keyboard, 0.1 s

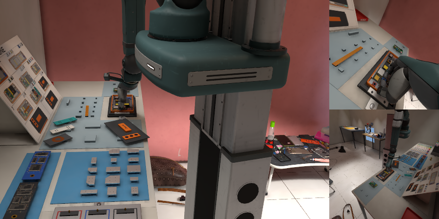R -156 514 1249, -14 99 -9, -14 7 99, 1, tips 18 34 106, 18 57 108, 7 44 65. Base. Camera 527, 1 38 93, 100 -3 0

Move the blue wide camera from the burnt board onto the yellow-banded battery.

> a1 r6 w9 e1 x1
